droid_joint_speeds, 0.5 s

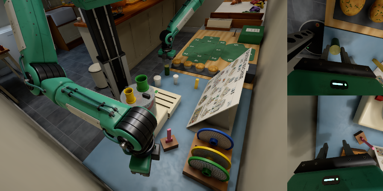R joints 29 17 -32 72 28 -90 -22, 620 -225 171, 0 0 -100, -70 71 0, 50. L joints 30 58 -117 115 8 -53 32, 137 302 77, 0 0 -100, 92 38 0, 36. Torso joints 945. Base. Camera 778 -278 628, -64 34 -69, 58 81 -13

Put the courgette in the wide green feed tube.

[0.00, 0.00, 0.00, 0.00, 0.00, 0.00, 0.00, 0.54, 0.22, -0.06, 0.06, 0.39, 0.28, -0.42, -0.06, 0.69, -0.002, 0.000, 0.000, 0.000]
